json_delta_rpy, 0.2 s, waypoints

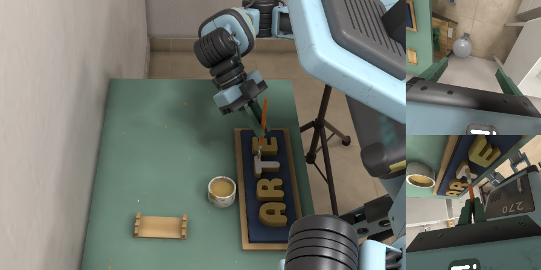R 358 -88 128, -51 52 -69, -72 -70 1, 9. L 395 477 330, 0 0 -100, 0 100 0, 110. Base. Camera 525 749 1016, -3 -68 -73, -100 2 2

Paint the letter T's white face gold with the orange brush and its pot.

{"right": {"position": {"x": 5.9, "y": 5.9, "z": -1.0}, "rotation": {"roll": -0.2, "pitch": 0.1, "yaw": 0.0}, "grip": 0.00}, "left": {"position": {"x": 0.3, "y": 0.2, "z": -0.2}}, "base": {"forward": -0.2, "left": 0.2, "turn_left": 0.0}}
